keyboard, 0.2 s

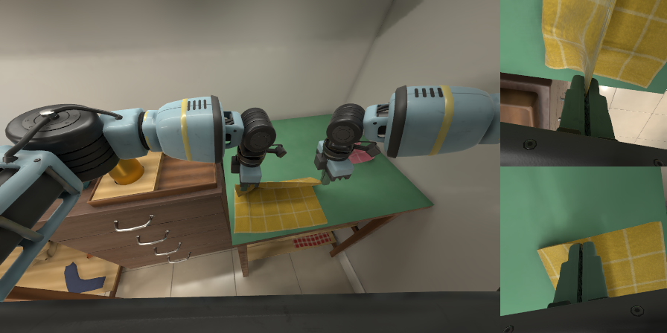R 237 424 313, 12 99 0, 11 -1 -99, 1. L -20 421 288, -16 99 -2, 10 0 -99, 2. Base. Camera 508, 0 75 66, 100 0 0

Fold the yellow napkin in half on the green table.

R> d2 f5 s11 l2 x1 L> d3 f5 s10 j1 x2
